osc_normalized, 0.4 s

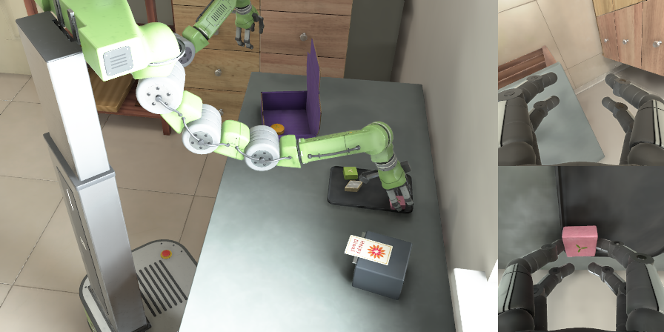R 641 -569 34, 36 -27 -89, 61 80 0, 36, tips 18 -26 147, 18 26 147, -18 17 145, -18 -17 145. L 688 309 152, 33 17 -93, 83 42 37, 62, tips 18 39 147, 18 -39 146, -18 -39 146, -18 39 146. Base. Camera -381 -1313 1208, 41 63 -66, 84 -55 -1

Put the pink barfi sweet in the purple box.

[-0.135, 0.223, 0.236, -0.010, 0.010, 0.051, 0.66, 0.000, 0.000, 0.000, 0.000, 0.000, 0.000, 0.000, 0.008, 0.001, 0.000, -0.008, 0.001, 0.000, 0.000, 0.000, 0.000, 0.000, 0.000, 0.01, 0.000, 0.000, 0.000, 0.000, 0.000, 0.000, 0.000, 0.000, 0.000, 0.000, 0.000, 0.000, 0.000, 0.000, 0.000]
